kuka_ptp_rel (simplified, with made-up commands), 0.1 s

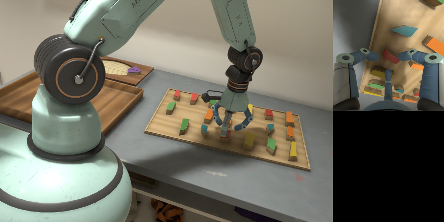R joints 40 36 108 10 31 -46, 347 -310 48, 0 0 -100, 100 -4 0, 47, tips 0 -31 132, 27 16 133, -27 16 133. Torso joints 278. Base. Camera -524 -368 600, 82 25 -51, 35 -93 10

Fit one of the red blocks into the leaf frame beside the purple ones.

PTP_REL {A1 0.11, A2 0.13, A3 0.17, A4 0.13, A5 -0.30, A6 -0.25}
GRIP(46.8)
